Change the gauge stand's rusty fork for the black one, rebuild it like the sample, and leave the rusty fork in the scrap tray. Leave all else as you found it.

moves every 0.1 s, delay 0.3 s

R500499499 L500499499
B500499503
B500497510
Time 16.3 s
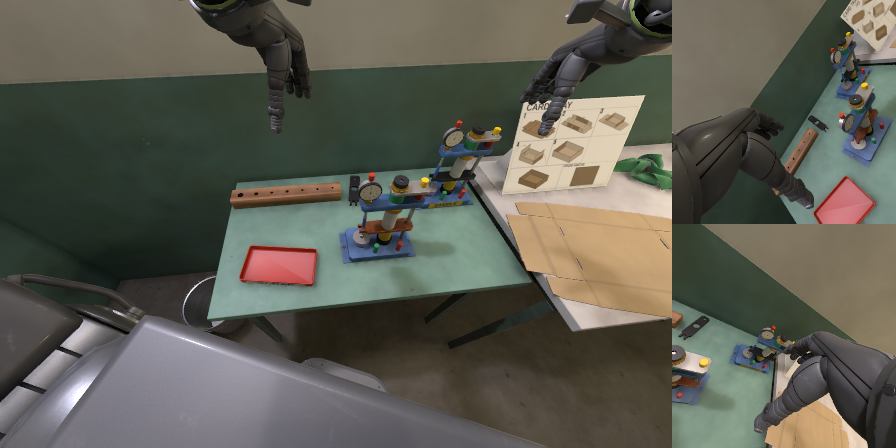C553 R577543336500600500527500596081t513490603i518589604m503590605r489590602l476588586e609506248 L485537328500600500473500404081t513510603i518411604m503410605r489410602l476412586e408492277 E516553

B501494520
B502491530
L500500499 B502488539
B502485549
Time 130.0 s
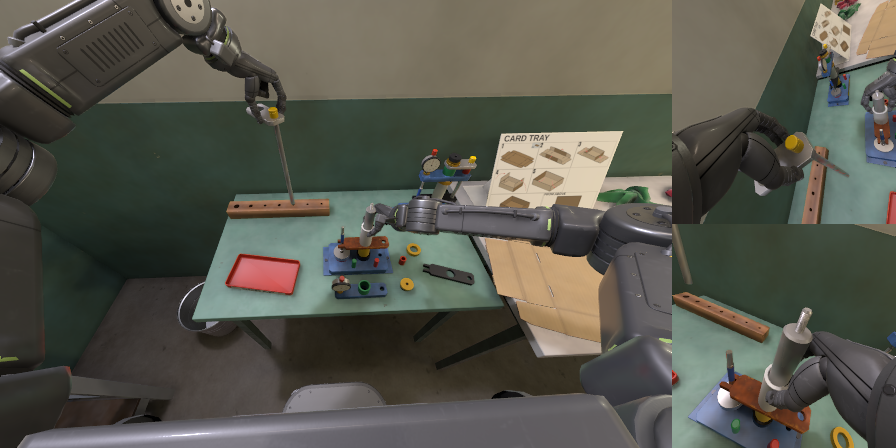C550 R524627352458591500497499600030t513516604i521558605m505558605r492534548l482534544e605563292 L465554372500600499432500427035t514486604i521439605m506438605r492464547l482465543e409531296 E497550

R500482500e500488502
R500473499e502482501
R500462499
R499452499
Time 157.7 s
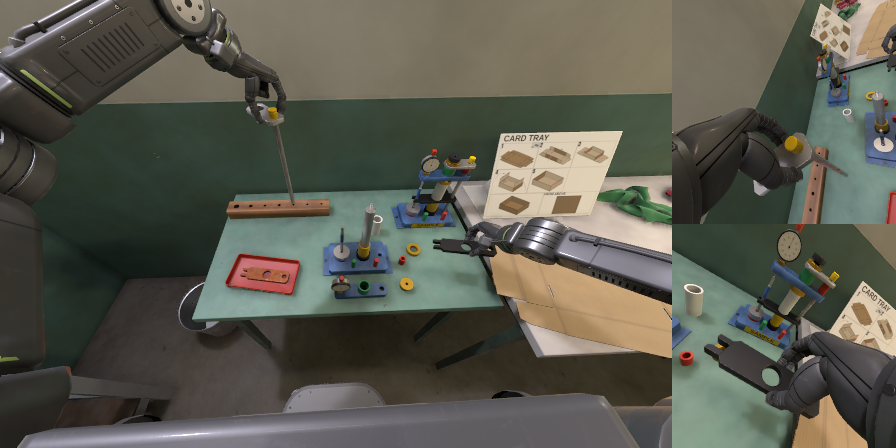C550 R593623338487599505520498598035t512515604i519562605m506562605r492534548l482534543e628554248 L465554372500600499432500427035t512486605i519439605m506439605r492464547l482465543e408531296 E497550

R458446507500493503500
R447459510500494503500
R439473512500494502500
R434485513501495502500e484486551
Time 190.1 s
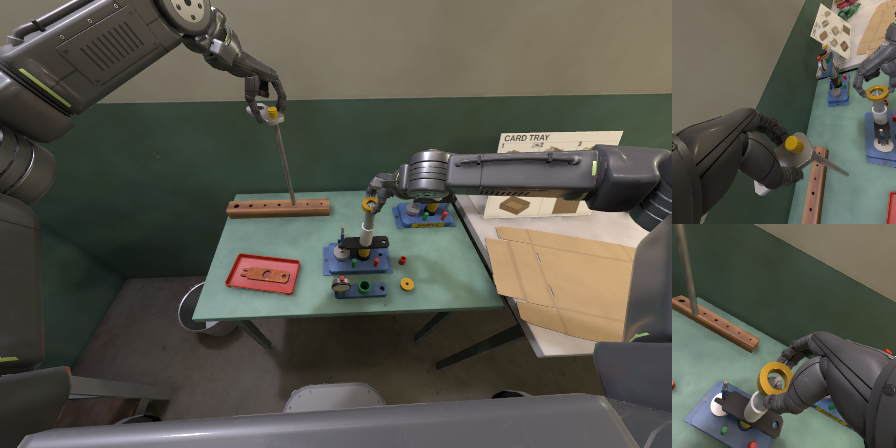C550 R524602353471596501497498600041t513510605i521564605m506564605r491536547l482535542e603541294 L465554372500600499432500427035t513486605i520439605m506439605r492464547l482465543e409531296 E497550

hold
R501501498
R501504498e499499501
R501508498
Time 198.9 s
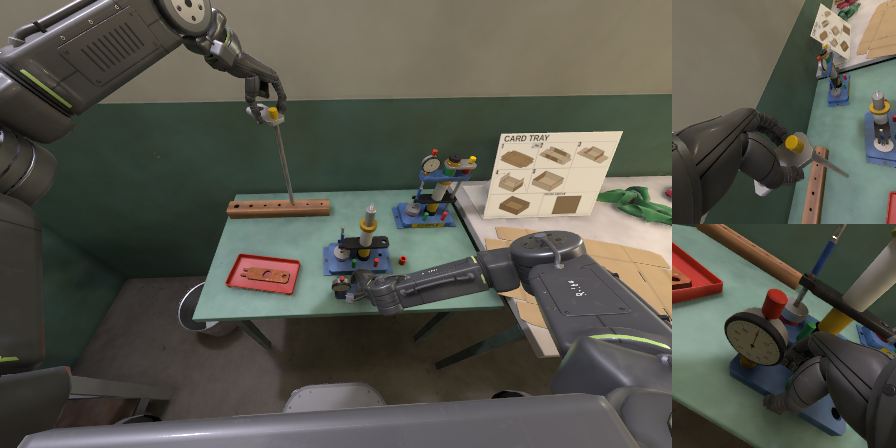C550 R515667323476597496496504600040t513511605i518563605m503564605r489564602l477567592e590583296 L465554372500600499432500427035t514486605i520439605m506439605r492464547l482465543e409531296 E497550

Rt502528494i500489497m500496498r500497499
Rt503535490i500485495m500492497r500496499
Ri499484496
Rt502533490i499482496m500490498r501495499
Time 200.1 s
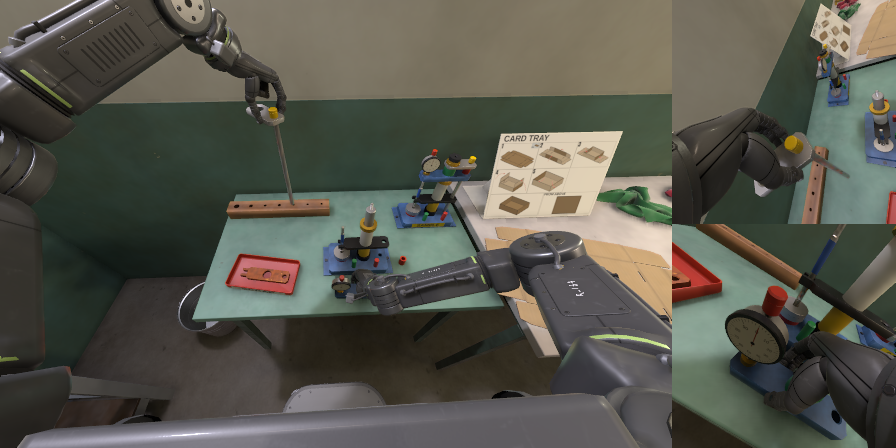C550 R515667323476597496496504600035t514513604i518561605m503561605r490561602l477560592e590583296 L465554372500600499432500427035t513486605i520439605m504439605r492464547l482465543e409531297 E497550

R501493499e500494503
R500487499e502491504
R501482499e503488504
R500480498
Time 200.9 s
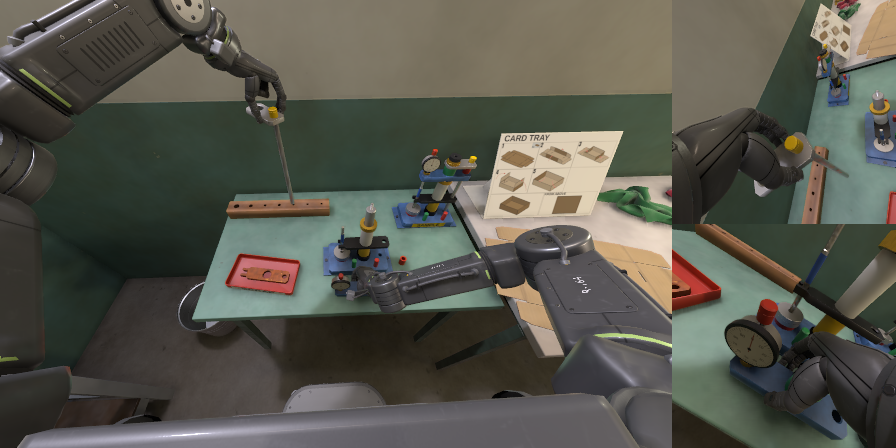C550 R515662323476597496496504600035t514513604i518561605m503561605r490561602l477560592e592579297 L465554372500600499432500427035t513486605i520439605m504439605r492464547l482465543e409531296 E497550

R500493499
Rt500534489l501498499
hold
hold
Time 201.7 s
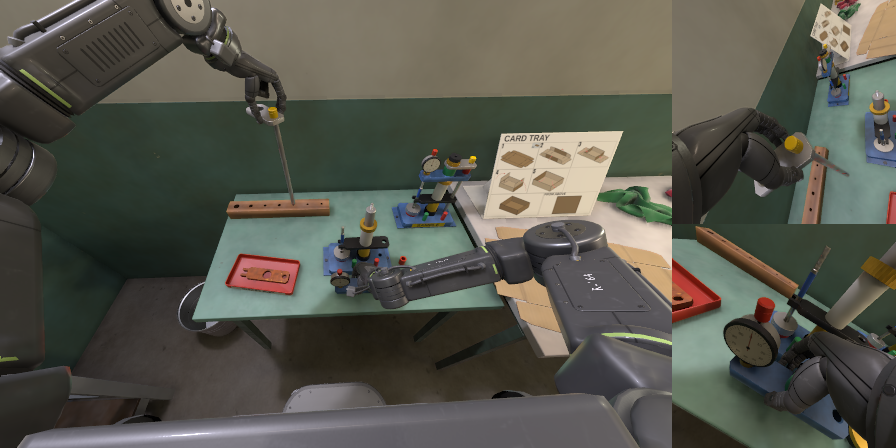C550 R515657323476597496496504600035t513513604i518561605m503561605r490561602l478560591e593577297 L465554372500600499432500427035t513486605i520439605m504439605r492464547l482465543e409531296 E497550

R501485499501500502500
R501479498e506489500
R501470498501500502500e508483501
R501463498e508478502 Lt506461485m500518493
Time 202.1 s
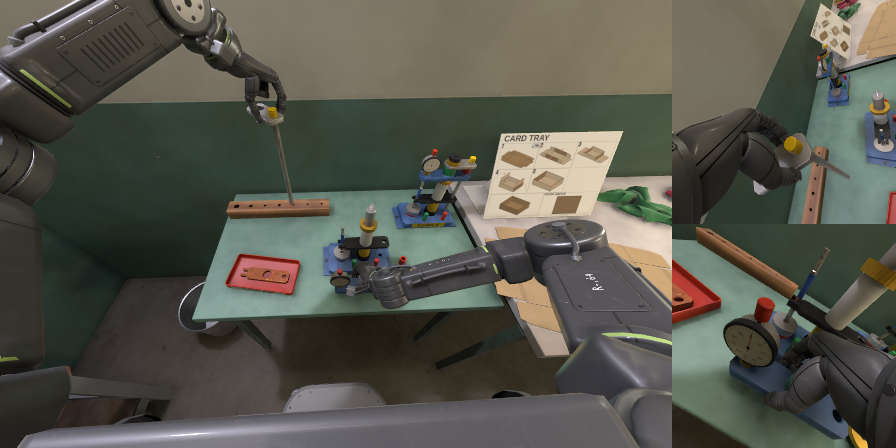C550 R515656323476597496496504600035t513513604i518561605m503561605r490561602l478560591e594576297 L465554372500600499432500427035t511486604i520439605m504438605r492464547l482465543e409531296 E497550

R500456499e509474502
R500451499e509472501
R500449499e509472500
R500448498e508470500
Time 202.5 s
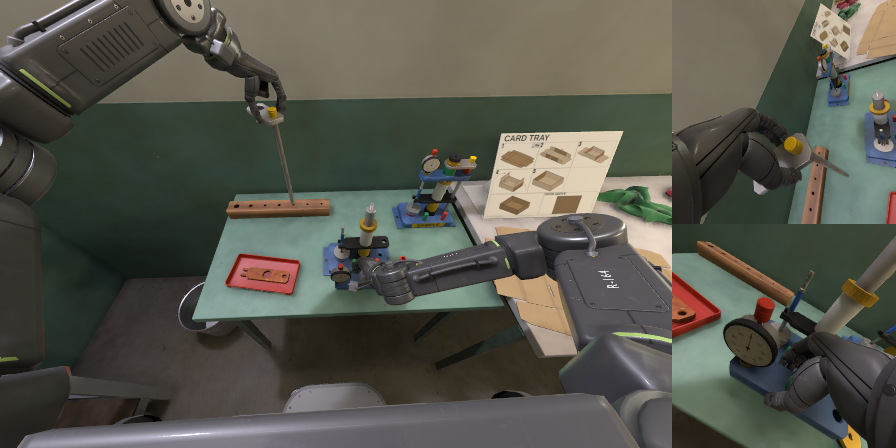C550 R515646323474596497496503600035t513513604i518561605m503561605r490561602l478560591e597570297 L465554372500600499432500427035t511486604i520439605m505438605r492464547l482465543e409531296 E497550

R500448498e507468500
R500448498e507467499
R500448499e506468498
R500448499e506470496 Le503499502
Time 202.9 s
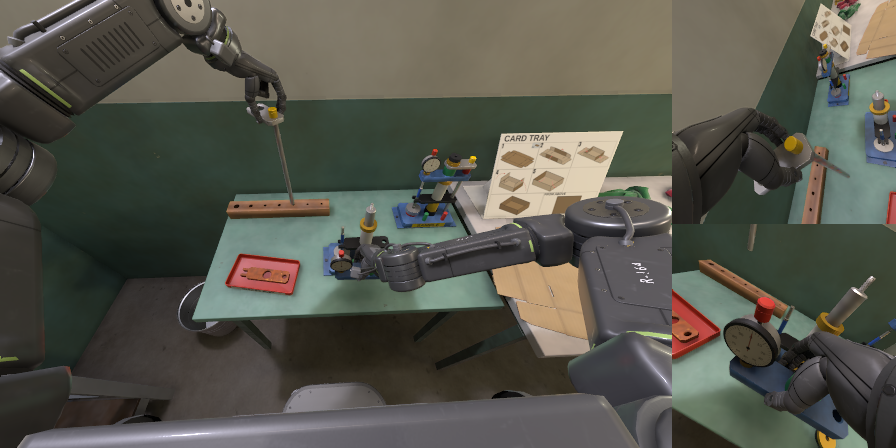C550 R515630323474596497496503600035t513513604i518561605m503561605r490561602l478560591e600560297 L465554372500600499432500427035t511486604i520439605m505438605r492464547l482465543e409531296 E497550

R500448499e506470495 Le503500502
R501448501e506469494
R501451507t500534489l499499500e505471494
R501454516500499501500e502475494 Lt506461485
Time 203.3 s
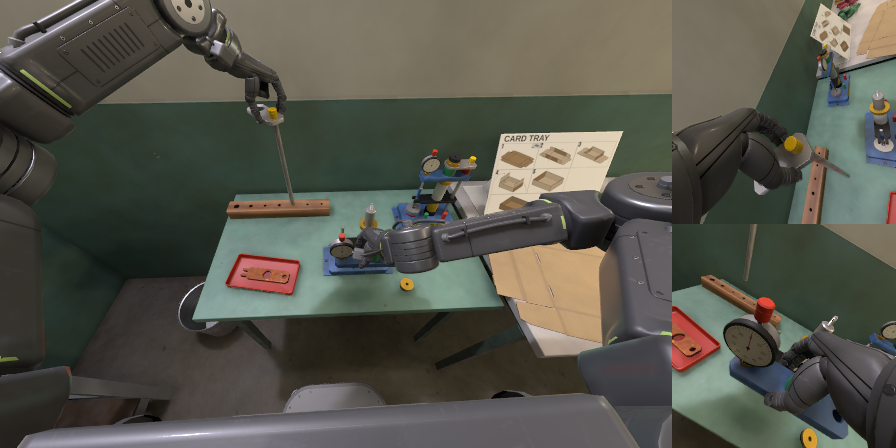C550 R515613323474596497496503600035t513513604i518561605m503561605r490561602l478560591e602550296 L465554372500600499432500427035t511486604i520439605m505438605r492464547l482465543e409531296 E497550

R501463527e501481496
R502472535500499500500e499486499
R502484541500499500500e496494503
R503491544500498500500e492498506
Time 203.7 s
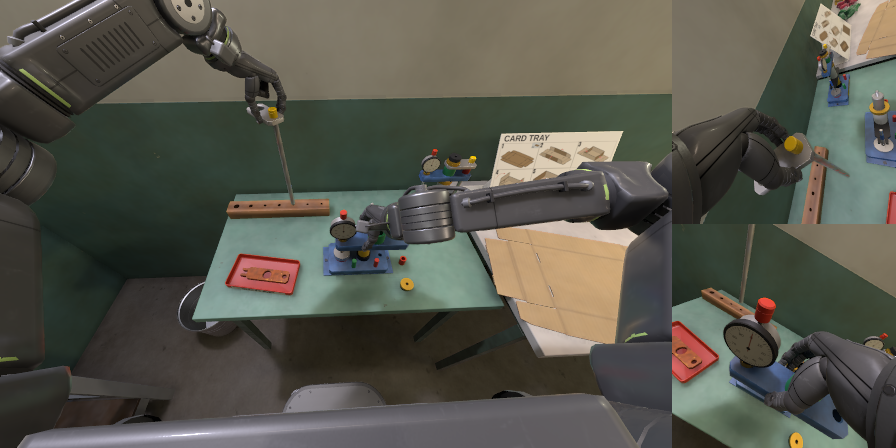C550 R516597327473596496496503600035t513513604i518561605m503561605r490561602l477560591e603541294 L465554372500600499432500427035t512486605i520439605m505438605r492464547l482465543e409531296 E497550

R503496544e490500508
R503498541501499500500e491501508
R502505531l501498500e491503508
R501512521
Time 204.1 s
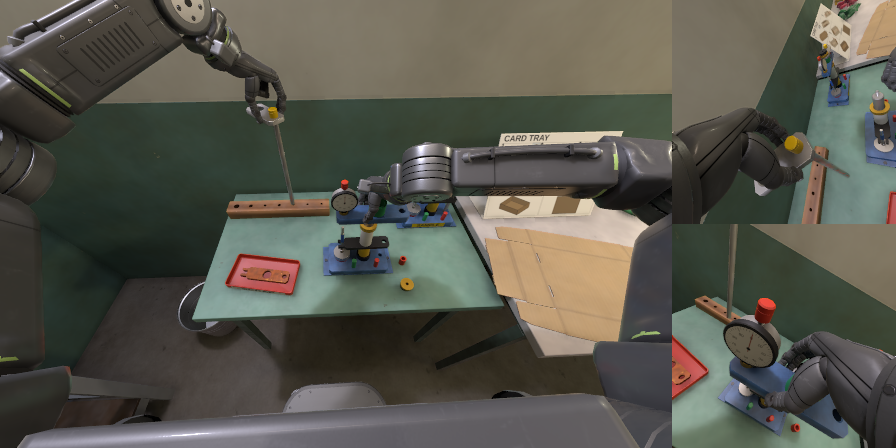C550 R517592341473596495494504600035t512513604i518561605m503561605r490561602l477560591e601539295 L465554372500600499432500427035t513486605i520439605m505439605r492464547l482465543e409531296 E497550

R501518510
R501520503
R500515499
R500510498
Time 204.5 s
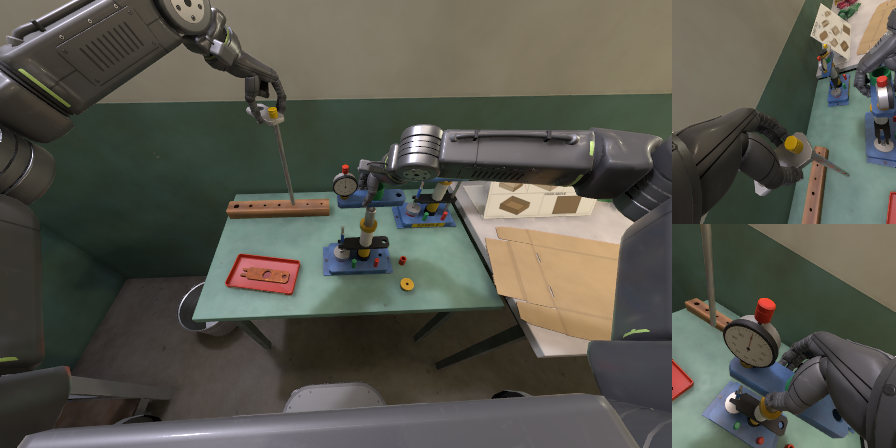C551 R517595352473596495493503600035t512513604i518561605m503561605r490561602l477560591e599541297 L465554372500600499432500427035t513486605i520439605m505439605r492464547l482465543e409531296 E497550

R500504498
R500502498
hold
hold
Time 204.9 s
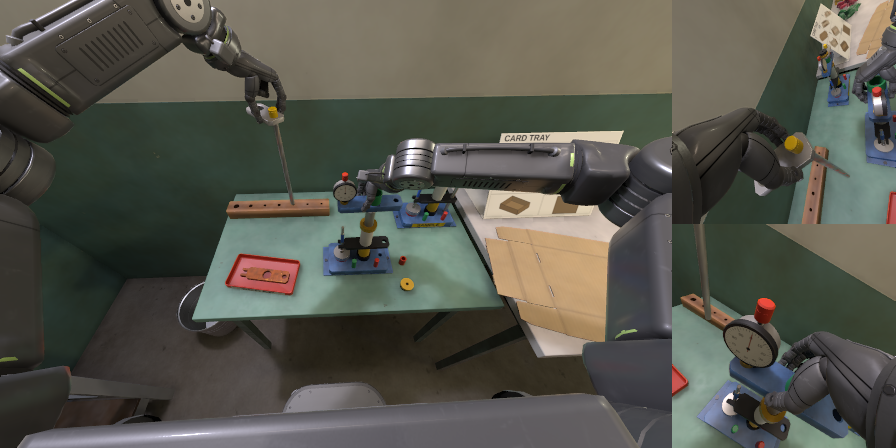C551 R517601352473596495493503600035t512513604i518561605m503561605r490561602l477560591e598544298 L465554372500600499432500427035t513486605i520439605m505439605r492464547l482465543e409531296 E497550

hold
hold
hold
hold
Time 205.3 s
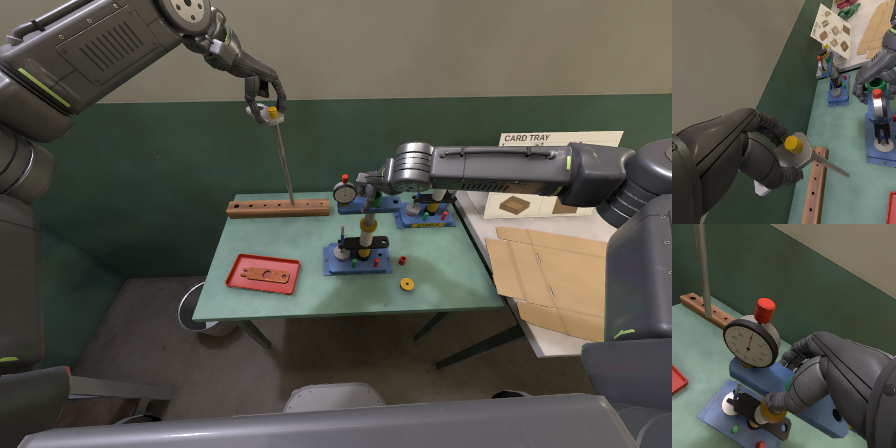C551 R517601352473596496493503600035t512513604i518561605m503561605r490561602l477560591e598544298 L465554372500600499432500427035t513486605i520439605m505439605r492464547l482465543e409531296 E497550

R500497497
hold
hold
hold
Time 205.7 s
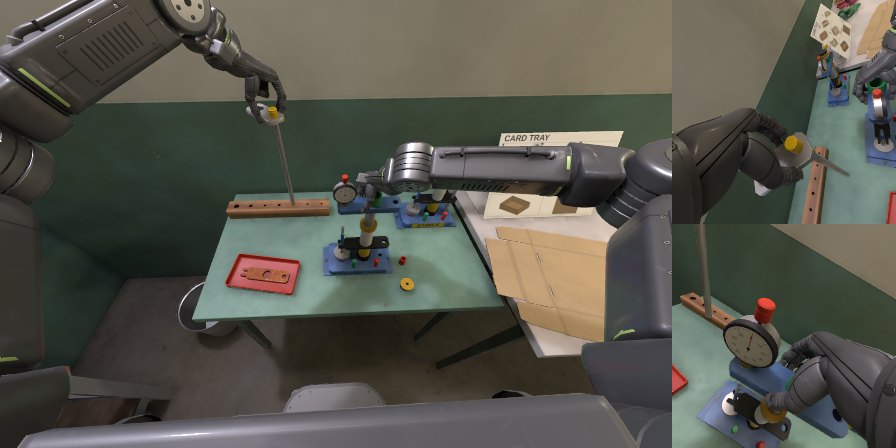C551 R517601352473596495493503600035t512513604i518561605m503561605r490561602l477560591e598544298 L465554372500600499432500427035t513486605i520439605m505439605r492464547l482465543e409531296 E497550

hold
R500499499
R500501499500501501500t502534490l499498500
R499504499
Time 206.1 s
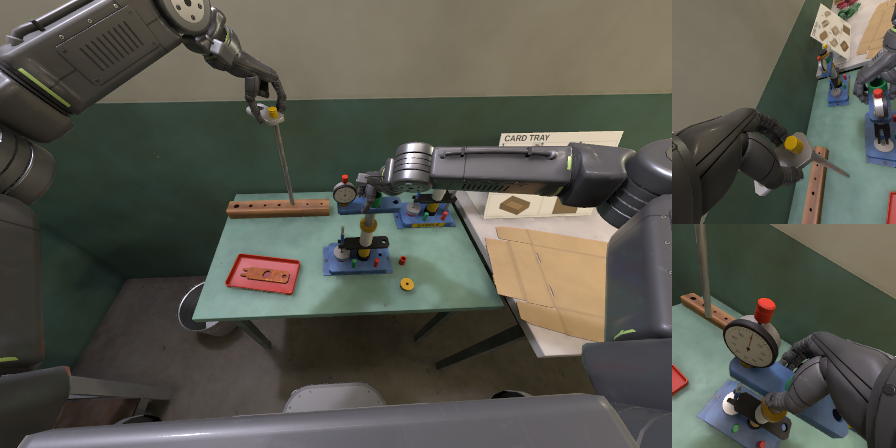C551 R517601352473596496493503600035t512513604i518561605m503561605r490561602l477560591e598544298 L465554372500600499432500427035t513486605i520439605m505439605r492464547l482465543e409531296 E497550

R500507499
R500510498
R500512498
R500514498
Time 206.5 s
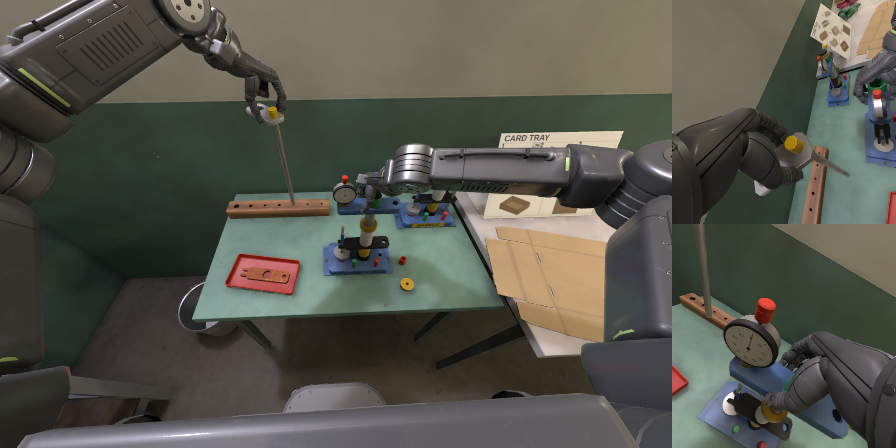C551 R517602352473596496494503600035t513513605i518561605m503561605r490561602l476560592e598545298 L465554372500600499432500427035t513486605i520439605m505439605r492464547l482465543e409531296 E497550

R500516498
R500516498
R500517498e496507503
R500515499
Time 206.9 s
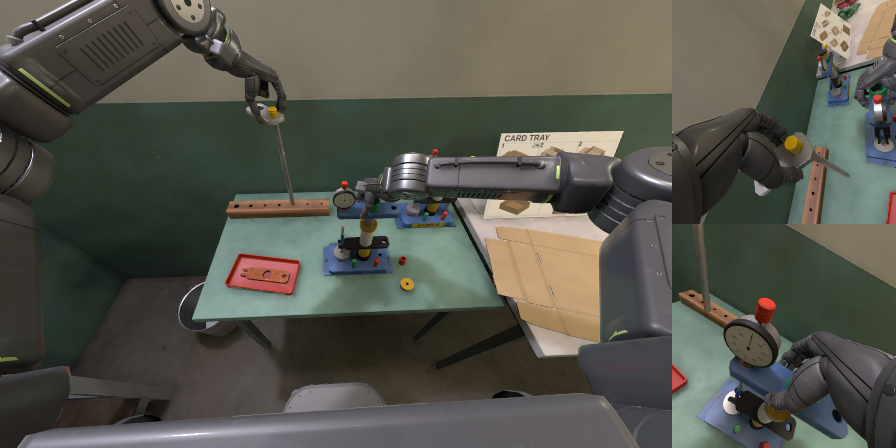C551 R517607352473596496494503600035t513513605i518561605m503561605r490561602l476560592e598548299 L465554372500600499432500427035t513486605i520439605m505439605r492464547l482465543e409531296 E497550

R500514498
R500510498t501534489l501498500
R500506498
R500503499
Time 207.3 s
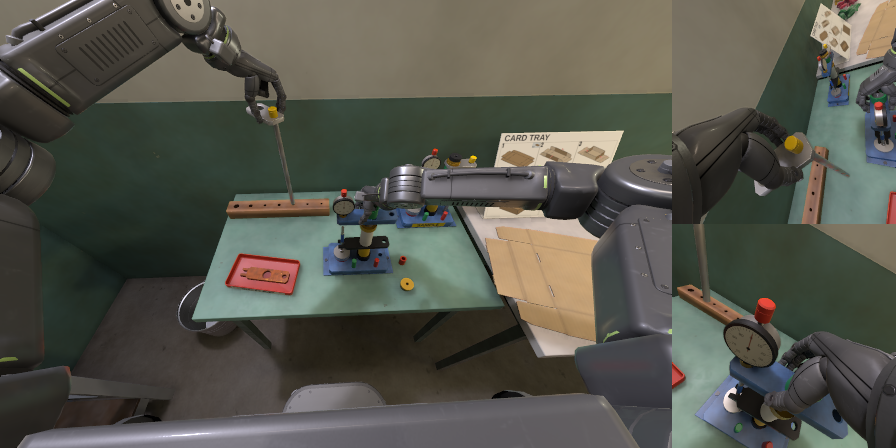C551 R517613352473596496494503600035t513513605i518561605m503561605r490561602l476560592e597550299 L465554372500600499432500427035t513486605i520439605m505439605r492464547l482465543e409531296 E497550

hold
R500499498
hold
hold
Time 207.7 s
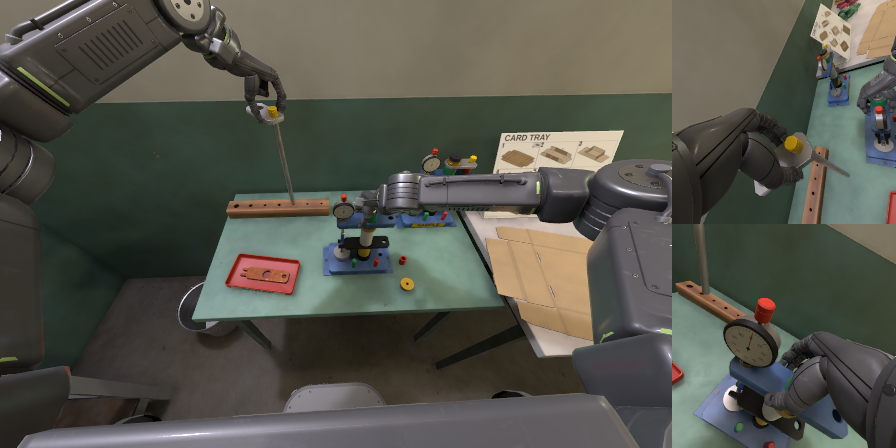C551 R517616352473596496494503600035t513513605i518561605m503561605r490561602l477560592e597552300 L465554372500600499432500427035t513486605i520439605m505439605r492464547l482465543e409531296 E497550

hold
R500500498t500518497i500491498m500495499r500498499l500499500
Rt499500500i500499500m500499500r500500501l500501500
Rt500499500i500501500m500501500r500501500
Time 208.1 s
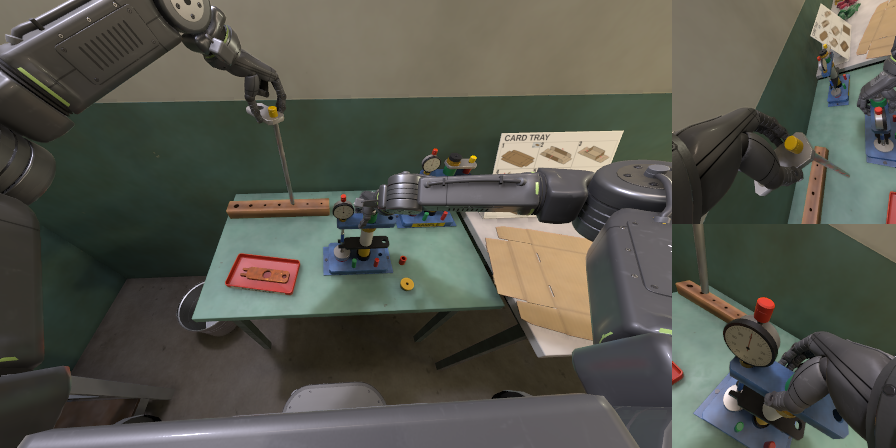C551 R517616352473596496494503600035t513513605i518561605m503561605r490561602l477560592e597552300 L465554372500600499432500427035t513486605i520439605m505439605r492464547l482465543e409531296 E497550

Rt500499500i500502500m500502500r500502500l500502500
Rt500499500i500502500m500502500r500502500l500502500
Rt500498500i500503500m500503500r500503500l500503500
Rt500495500i500507500m500508500r500508500l500510500
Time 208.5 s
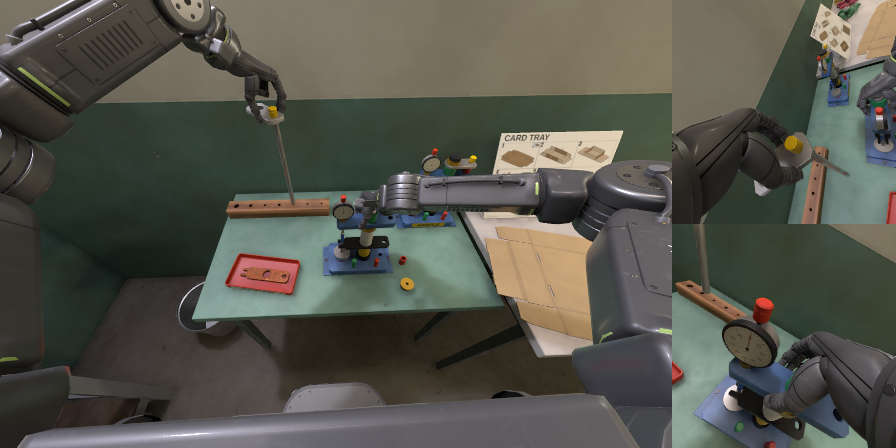C550 R517617352473596496494503600039t513510605i518562606m503562606r490562603l477561592e597552300 L465554372500600499432500427035t513486605i520439605m505439605r492464547l482465543e409531296 E497550

Rt500492500i500511500m500511500r500511500l500513500
Rt500495500
hold
R501497499
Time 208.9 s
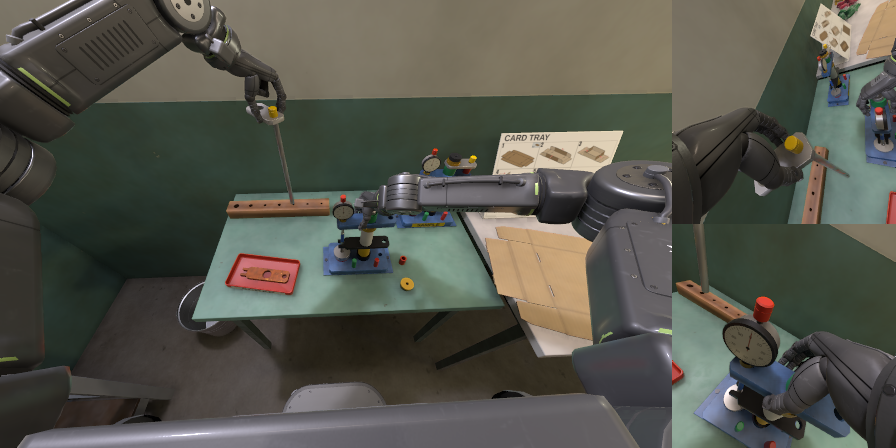C550 R517617352473596496494503600049t513507605i518568606m503568606r489568603l477569592e597552300 L465554372500600499432500427035t513486605i520439605m505439605r492464547l482465543e409531296 E497550

R503494499
R509489499t500501500 Lt505461485i497520494m500518493
R517484499
R528484499
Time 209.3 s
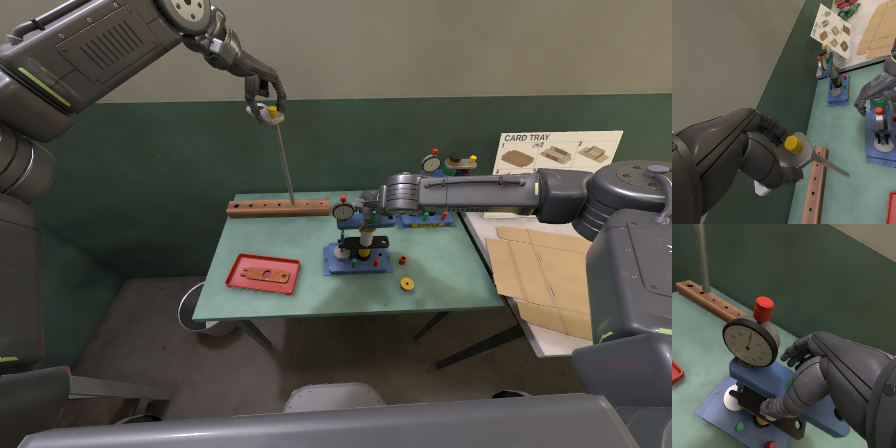C550 R517616352473596496494503600059t513503605i518575606m503575606r489575603l477576591e597552300 L465554372500600499432500427035t513486605i520439605m505439605r492464547l482465543e409531296 E497550

R540489500e524492479
R546495500e526494476
R544498500
R535500500
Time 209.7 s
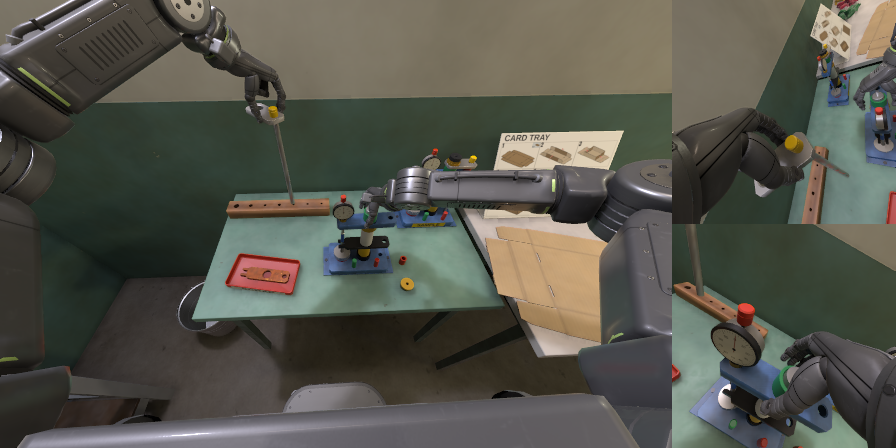C550 R523612353472596496494503600058t513504605i518575606m503575606r489575603l477576591e603549295 L465554372500600499432500427035t514486605i518439605m506439605r492464547l482465543e409531296 E497550

R524500500
R514500500
R507499499
hold
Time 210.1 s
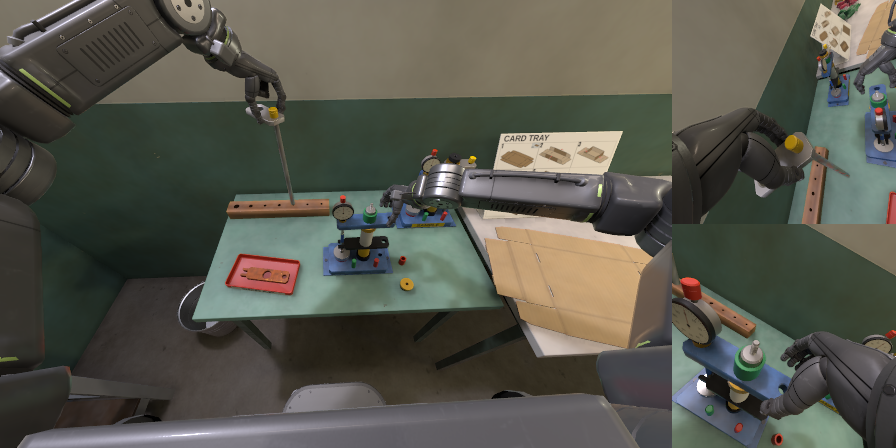C550 R537612353472596496494503600058t513504605i518575606m503575606r489575603l477576591e610549287 L465554372500600499432500427035t514486605i518439605m506439605r492464547l482465543e408531296 E497550

hold
hold
Lt502461485m499517493
hold
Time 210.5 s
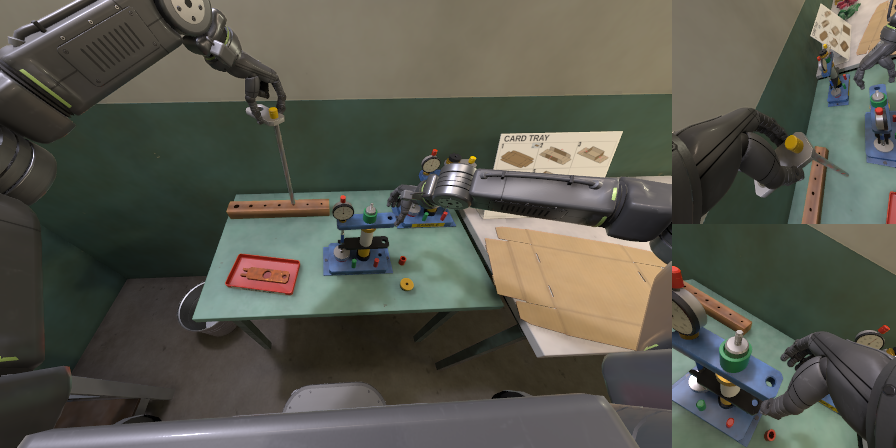C550 R540612353472596496494503600058t513504605i518575606m503575606r489575603l477576591e611549286 L465554372500600499432500427035t514486605i518439605m506439605r492464547l482465543e409531296 E497550

Rt500499500i500501500
Rt500495500i501506500m501504500r500491498l500497501
Rt500490500i501511500m501509500r501472487l502477500
Rt500488499i502512499m502512500r502462468l505459486
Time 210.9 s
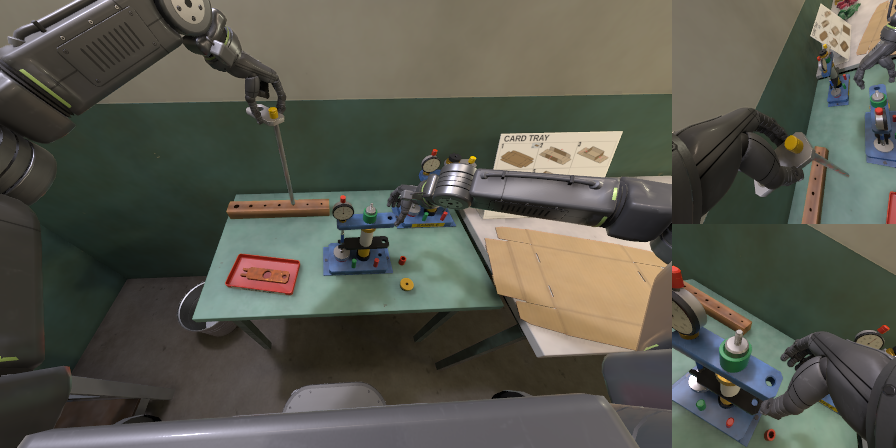C550 R540612353472596496494503600058t513504605i518575606m503575606r489575603l477576591e611549286 L465554372500600499432500427035t513486605i518439605m506439605r492464547l482465543e409531296 E497550

Rt500491498m501511499r502472459l505463465
Ri501503499r501488472l501482461
Rm500503500l501497477
Rl500502492
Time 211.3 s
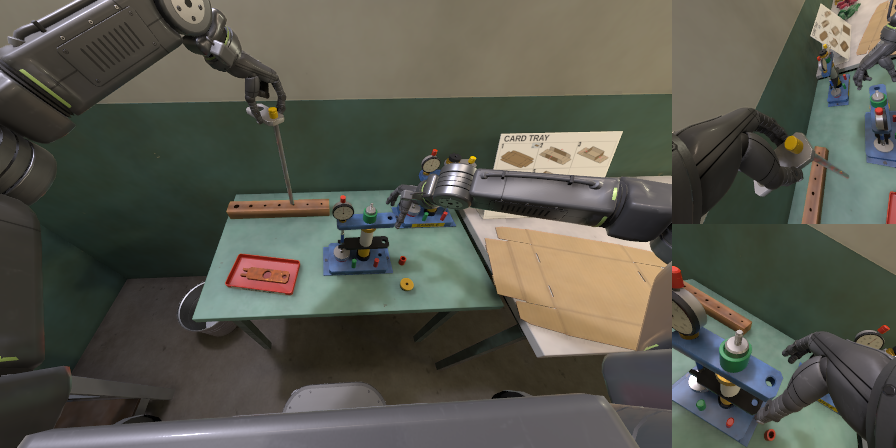C550 R540612353472596496494503600081t513492604i520588605m505587606r491535571l482534576e611549286 L465554372500600499432500427035t513486605i518439605m506439605r492464547l482465543e409531296 E497550

Rr500500498l500501497
Rl500501497
Rr500500498
Rr500500498
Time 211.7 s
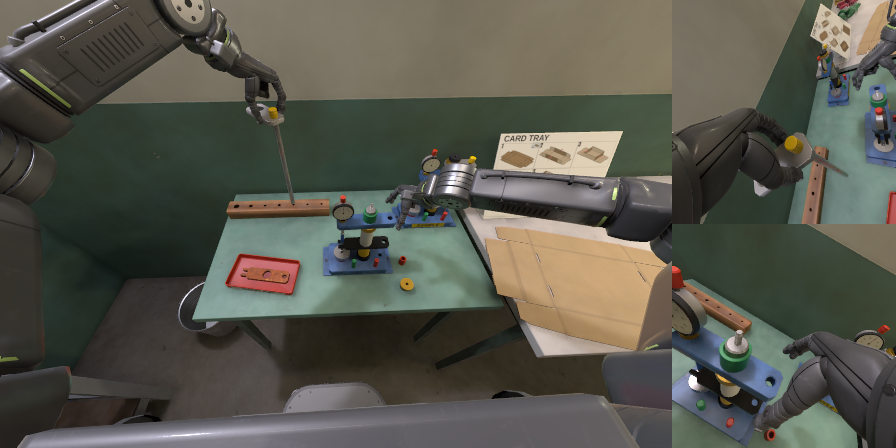C550 R540612353472596496494503600081t513490603i520588605m505590605r491533560l482532552e611549286 L465554372500600499432500427035t513486605i518439605m506439605r492464547l482465543e409531296 E497550

hold
hold
Rr500500499
hold
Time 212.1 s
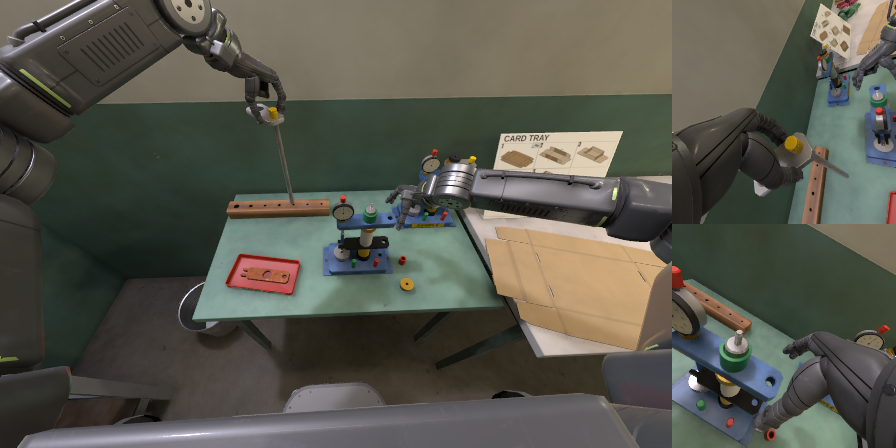C550 R540612353472596496494503600081t513490603i520588605m505590605r491533557l482533550e611549286 L465554372500600499432500427035t513486605i518439605m506439605r492464547l482465543e409531296 E497550

hold
hold
hold
Li499519494
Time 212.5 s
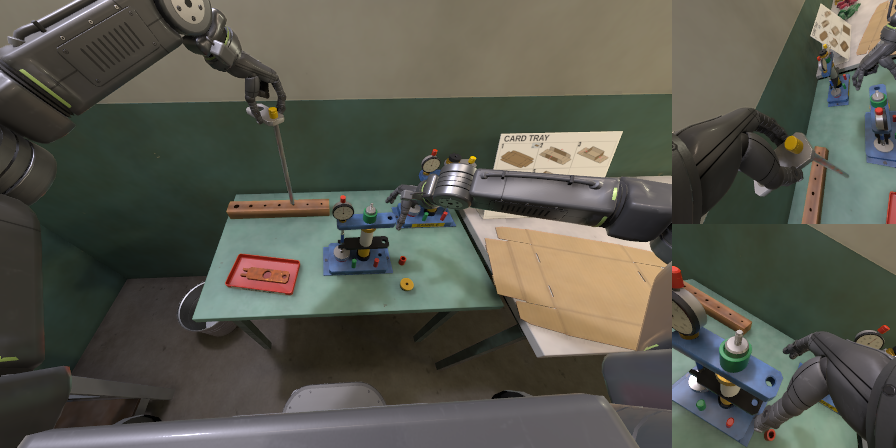C550 R540612353472596496494503600081t513490603i520588605m505590605r491533556l482533550e611549286 L465554372500600499432500427035t513486605i518439605m506439605r492464547l482465543e409531296 E497550

hold
hold
hold
hold
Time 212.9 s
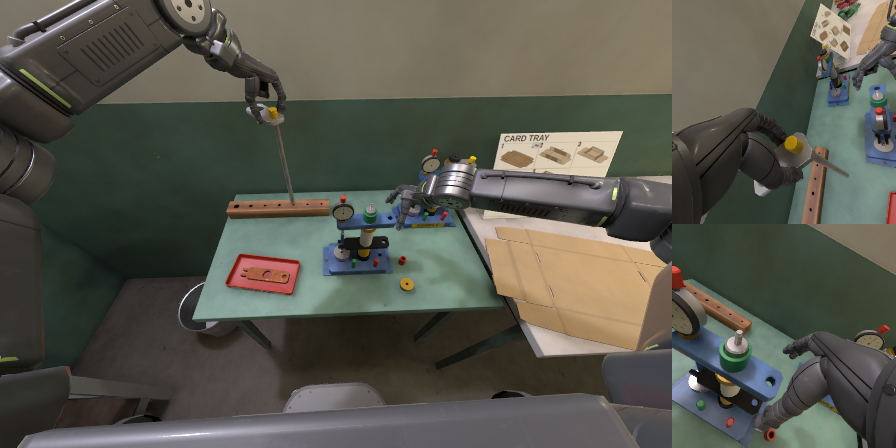C550 R540612353472596496494503600081t513490603i520588605m505590605r491533556l482533550e611549286 L465554372500600499432500427035t513486605i519439605m506439605r492464547l482465543e409531296 E497550

hold
hold
hold
hold
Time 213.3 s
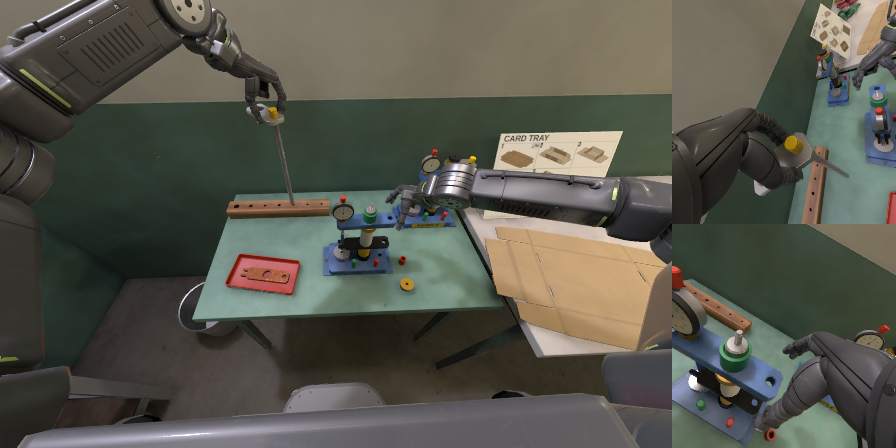C550 R540612353472596496494503600081t513490603i520588605m505590605r491533556l482533550e611549286 L465554372500600499432500427035t512486605i519439605m506439605r492464547l482465543e409531296 E497550

hold
hold
hold
hold
hold
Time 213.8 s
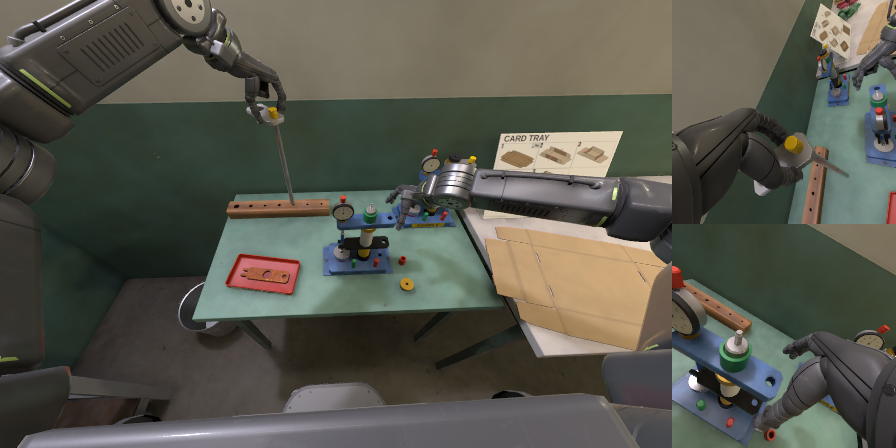C550 R540612353472596496494503600081t513490603i520588605m505590605r491533556l482533550e611549286 L465554372500600499432500427035t512486605i519439605m506439605r492464547l482465543e409531296 E497550

hold
hold
hold
hold
hold
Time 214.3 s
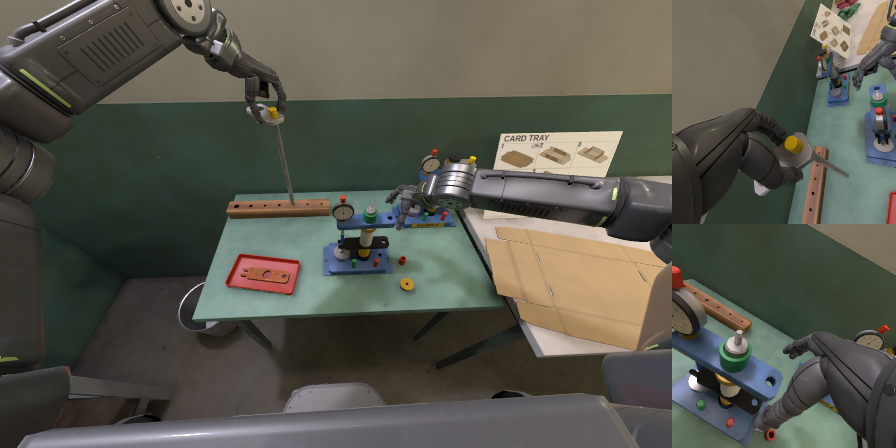C550 R540612353472596496494503600081t513490603i520588605m505590605r491533556l482533550e611549286 L465554372500600499432500427035t512486605i519439605m506439605r492464547l482465543e409531296 E497550

R504500498501500501500t500503501i500499500m500498500
R510500496501500502500t500512502i500493501m500493500
R520503493501501505500t500517501i500488500m500488499
R529506491502501507500m500489499
R537515489502502509500t500510500i500495498m500488500
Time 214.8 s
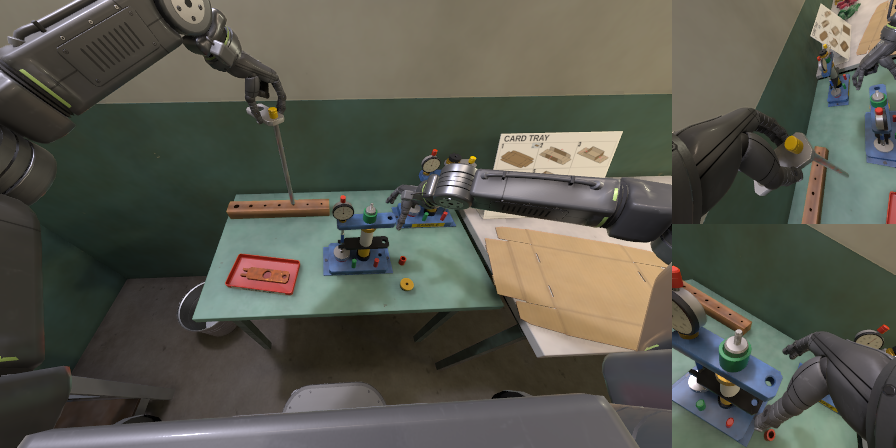C550 R541612353472596496494502600079t513494604i520584606m505587605r491533556l482533550e612549285 L465554372500600499432500427035t512486605i519439605m506439605r492464547l482465543e409531296 E497550

R539524489502502509500t500506500i500494500m500487501
R533534490502501508500i500497500m500492501
R524540493502501506500t500511499i500496500m500499500r500501499
R514544496t500501500i500499500m500498500 Lt505461485m498518493
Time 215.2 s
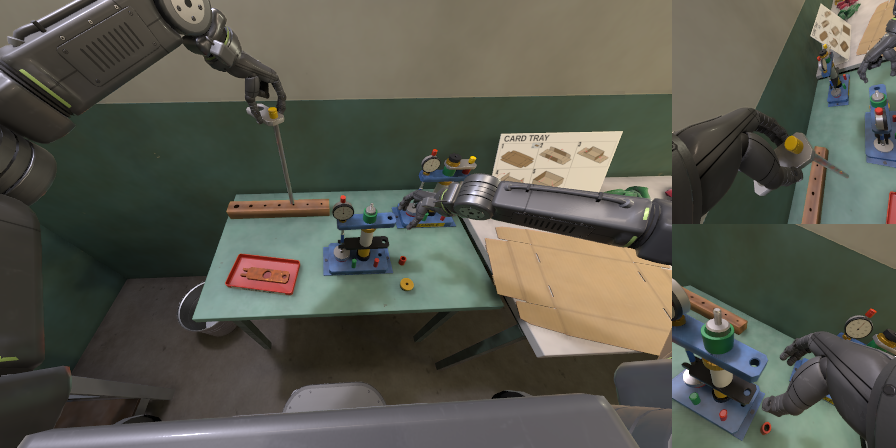C550 R553618350462592499496499600048t513510605i520572606m505569605r491533556l482533550e619553275 L465554372500600499432500427035t512486605i519439605m506439605r492464547l482465543e408531296 E497550

R507546497t500501500i500495500m500496500
R502547498500500501500
R500547498i500496500
R499547498t501510499i500496500m500495499
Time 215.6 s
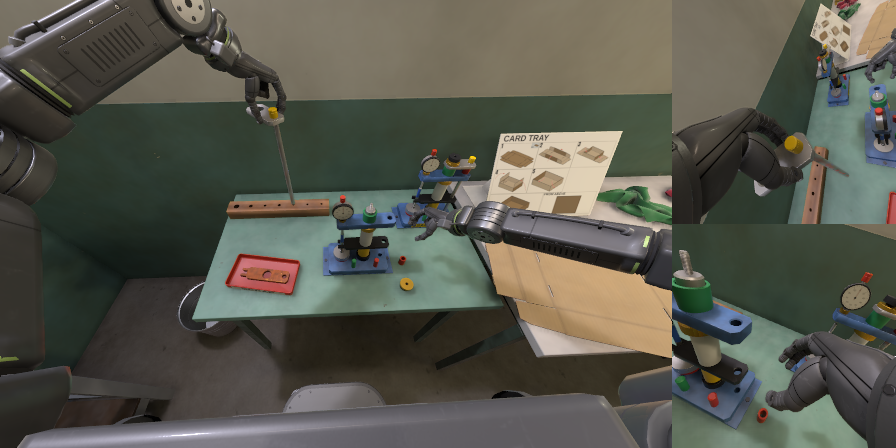C550 R558631349458591500497498600041t513514604i520569606m505567606r491534555l482533550e620558273 L465554372500600499432500427035t513486605i519439605m504439605r492464547l482465543e409531296 E497550

R499547498t500501500i500498500m501500500
R499544499t500498500
R500539499
R499529499m500501500
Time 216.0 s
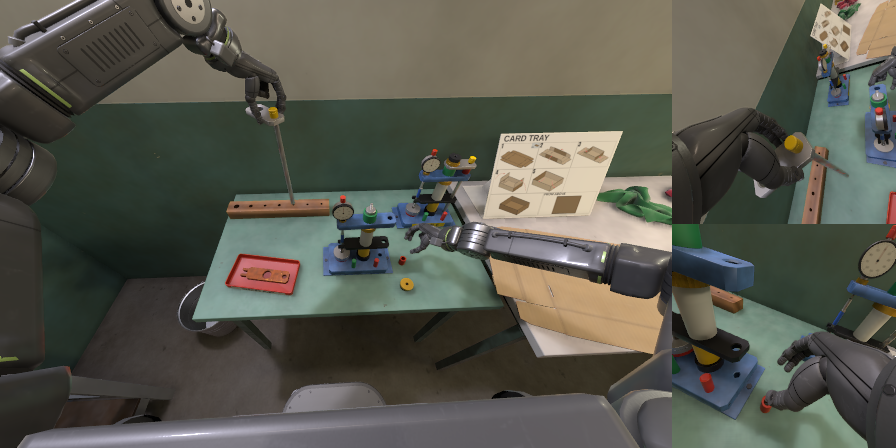C550 R558647349457590500496498600032t513519604i520564605m505562605r491534555l482533550e617567276 L465554372500600499432500427035t514486605i519439605m504439605r492464547l482465543e409531296 E497550

R499519498
R500509498 Lt502461485
R500503499
R500501499
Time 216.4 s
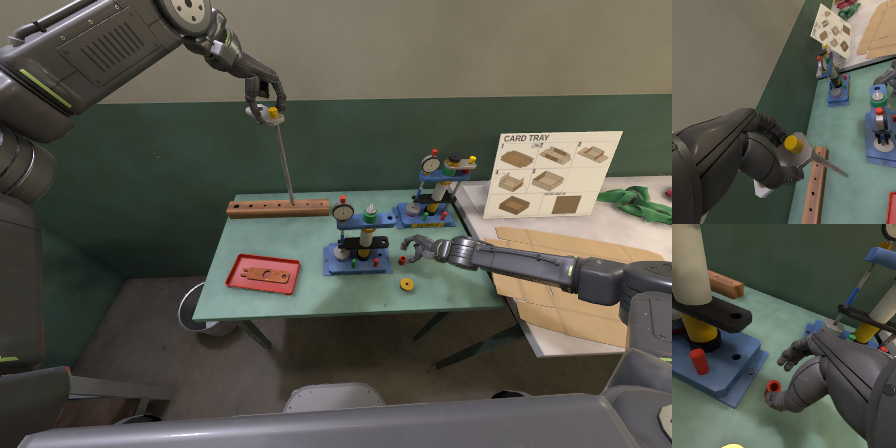C550 R558659349457590500496498600037t513514604i520564605m506564605r491534555l482533550e614575276 L465554372500600499432500427035t514486605i519439605m504439605r492464547l482465543e409531296 E497550

hold
hold
hold
hold
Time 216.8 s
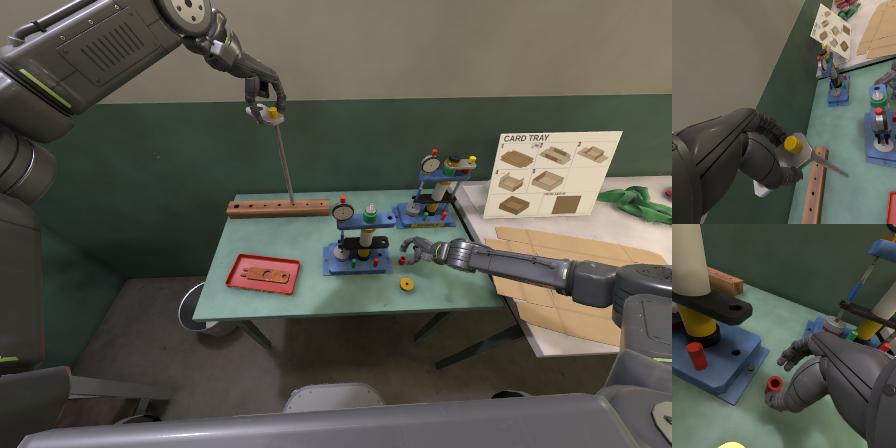C550 R558660349457590500497498600038t513514604i520564605m506565605r491534555l482533550e613576277 L465554372500600499432500427035t512486605i519439605m504439605r492464547l482465543e409531296 E497550

hold
R499501499t500505500i500495500m500495500
R499504499
R499509499t500505500i500495500m500495500
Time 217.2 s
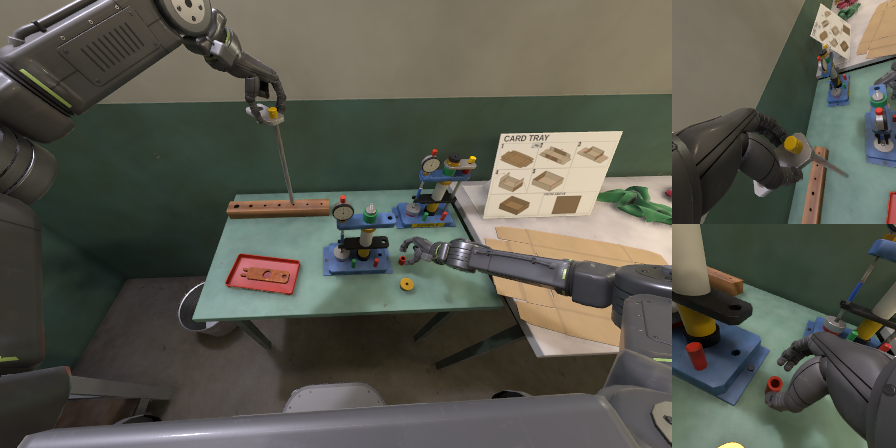C550 R558660349457590500497498600038t513514604i520564605m506565605r491534555l482533550e613576276 L465554372500600499432500427035t512486605i519439605m504439605r492464547l482465543e409531296 E497550

R498513499500500499500t500504500i500494500m500495500
R498513499t500504500i500494500m500495500
R498509500t500504500i500494500m500494500
R499505499t500504500i500494500m500494500
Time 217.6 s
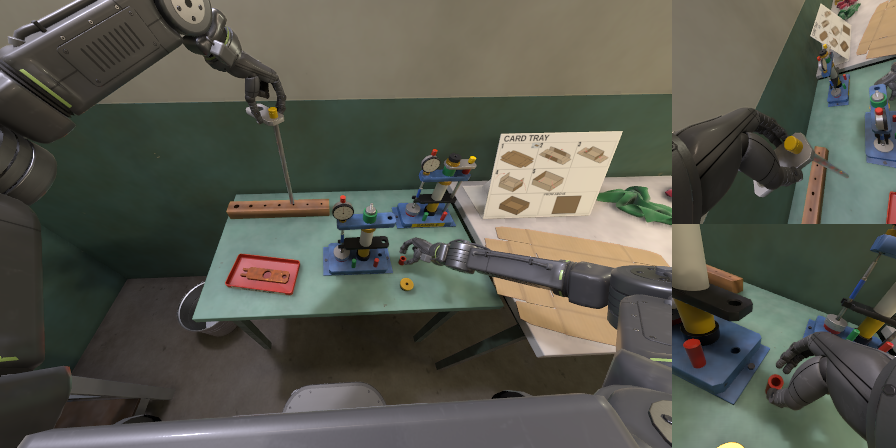C550 R558663349458591500497498600026t513520604i520558606m506558605r491534555l482533550e612578277 L465554372500600499432500427035t512486605i519439605m504439605r492464547l482465543e409531296 E497550

Rt500504500i500494500m500494500
Rt499500500i500498500m500499500
Rt500507498i499497498m500498498
Rt501513496i499495497m499496497r500500497l500500498
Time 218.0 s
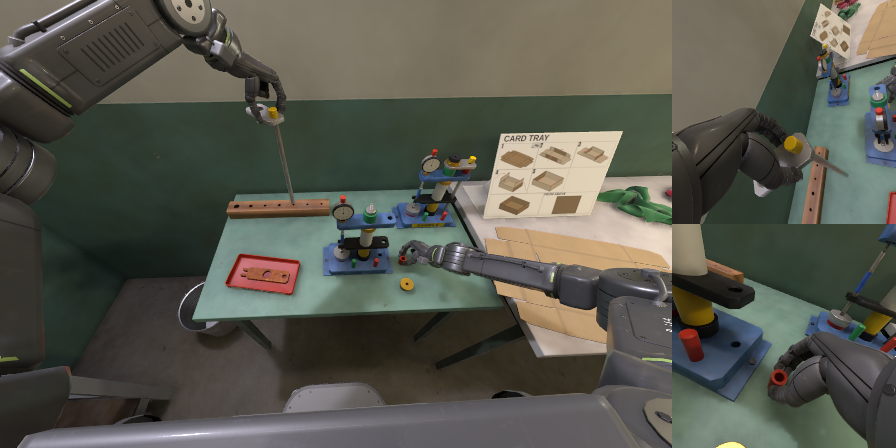C550 R558665349458591500497498600017t513522605i520552606m506552606r491534555l482533550e611580277 L465554372500600499432500427035t512486605i519439605m504439605r492464547l482465543e409531296 E497550

Rt501517495i499492497m499494497l501500498
Rt501515496
Rt501514496r500500498l501501498
Rr500500498
